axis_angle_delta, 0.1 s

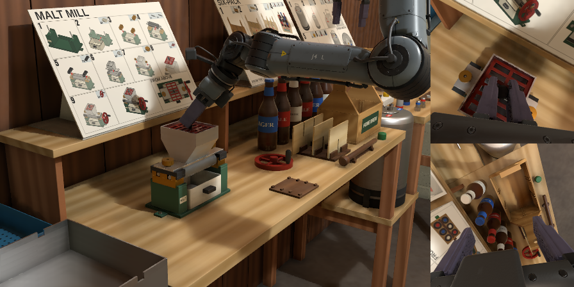R 397 -419 1174, 3 2 -100, -98 22 -2, 94. L 430 390 1005, 58 21 -79, 35 -94 1, 18. Base. Camera -347 1329 1332, 57 -76 -30, -80 -60 0

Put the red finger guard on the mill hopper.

right position: 0.0 0.0 0.0
left position: -0.1 0.1 -0.4; rotation: -0.95 0.27 0.13 0.2; gripper: 0.0
base: 0.0 0.0 0.0
